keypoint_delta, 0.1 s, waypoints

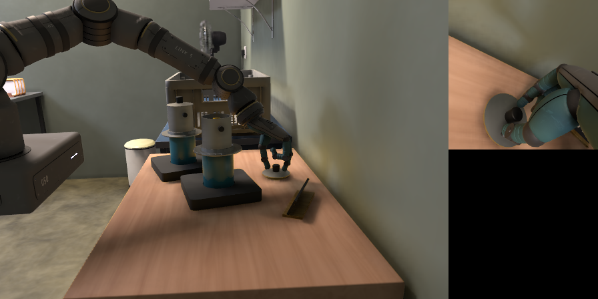R 109 255 759, 2 100 -1, 88 -2 -47, 16, tips 13 19 105, 12 59 106, 5 36 63. Base. Camera 282, -1 27 96, 100 3 0

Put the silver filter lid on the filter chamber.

R500500500508500496492500504t500506500i500493500m500500500 B501500501
